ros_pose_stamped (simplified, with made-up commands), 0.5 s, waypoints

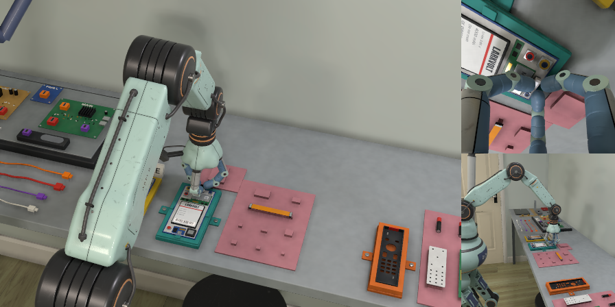R 519 158 873, 0 0 -100, 95 30 0, 9, tips 0 -13 133, 11 6 132, -11 6 133. Base. Camera -501 -532 1989, 66 40 -63, 54 -84 4
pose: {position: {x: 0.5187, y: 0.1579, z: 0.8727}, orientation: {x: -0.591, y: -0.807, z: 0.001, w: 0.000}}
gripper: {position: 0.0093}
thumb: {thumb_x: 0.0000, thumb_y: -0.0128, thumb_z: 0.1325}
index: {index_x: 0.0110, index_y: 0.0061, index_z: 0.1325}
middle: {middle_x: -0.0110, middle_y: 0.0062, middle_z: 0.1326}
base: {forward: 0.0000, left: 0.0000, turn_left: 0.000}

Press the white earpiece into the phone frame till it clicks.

pose: {position: {x: 0.5188, y: 0.1579, z: 0.8621}, orientation: {x: -0.591, y: -0.807, z: 0.001, w: 0.000}}
gripper: {position: 0.0000}
thumb: {thumb_x: 0.0000, thumb_y: -0.0037, thumb_z: 0.1255}
index: {index_x: -0.0030, index_y: -0.0018, index_z: 0.1214}
middle: {middle_x: 0.0035, middle_y: -0.0019, middle_z: 0.1206}
